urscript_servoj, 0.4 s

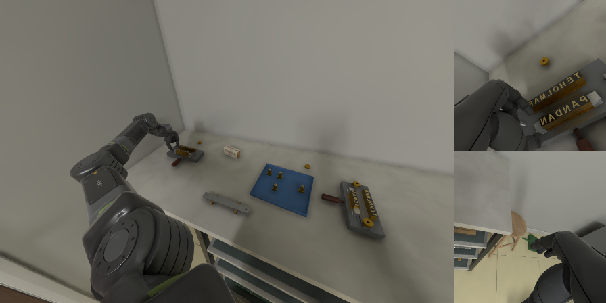R joints 5 80 46 130 -90 102 -147, 319 -387 242, 0 0 -100, 100 0 0, 96, tips 15 -12 123, 21 106 124, 4 106 125, -13 107 122, -28 104 102. L joints 117 108 -101 55 91 -60 -19, 216 840 57, -1 -2 -100, -81 -59 1, 17, tips 14 -26 124, 15 -71 125, 7 -45 66, -10 -41 59, -22 -41 53. Torso joints 244. Base. Head 56 32. Camera 83 76 500, 43 70 -57, 82 -57 -7
servoj([0.0952, 1.3989, 0.8062, 2.2642, -1.5711, 1.7857, -2.5637]) # right
rq_move(0) # right
set_thumb([0.015, -0.012, 0.123]) # right
set_index([0.021, 0.106, 0.124]) # right
set_middle([0.004, 0.106, 0.125]) # right
set_ring([-0.013, 0.107, 0.122]) # right
set_little([-0.028, 0.104, 0.102]) # right
servoj([2.0365, 1.8885, -1.7659, 0.9634, 1.5831, -1.0419, -0.3371]) # left
rq_move(210) # left
set_thumb([0.014, -0.026, 0.124]) # left
set_index([0.015, -0.071, 0.125]) # left
set_middle([0.007, -0.045, 0.066]) # left
set_ring([-0.010, -0.041, 0.059]) # left
set_little([-0.022, -0.041, 0.053]) # left
set_torso([0.244])
set_base([0.000, 0.000, 0.0000])
set_head([0.9687, 0.5613])

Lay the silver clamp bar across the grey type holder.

servoj([1.9887, 1.8601, -1.5748, 0.9527, 1.5058, -1.1720, -0.3234]) # left
rq_move(199) # left
set_thumb([0.015, -0.022, 0.124]) # left
set_index([0.015, -0.072, 0.125]) # left
set_middle([0.007, -0.044, 0.073]) # left
set_ring([-0.010, -0.040, 0.065]) # left
set_little([-0.021, -0.040, 0.058]) # left
set_base([0.000, 0.000, -0.0001])
